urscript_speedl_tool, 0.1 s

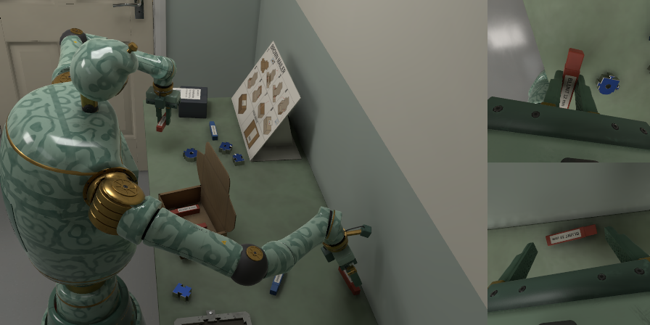R 385 1177 1050, 45 88 12, 28 -1 -96, 109. L -196 1137 1652, 1 100 0, 98 -1 -21, 20. Base. Camera 1245, 5 62 78, 100 -8 0

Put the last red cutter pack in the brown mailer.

speedl(in_tool([-0.013, 0.006, 0.114, 0.03, 0.00, -0.08]), a=5) # right
rq_move(3) # right
speedl(in_tool([-0.199, 0.105, -0.010, 0.00, -0.01, 0.52]), a=5) # left
rq_move(220) # left
set_base([0.000, 0.000, 0.00])
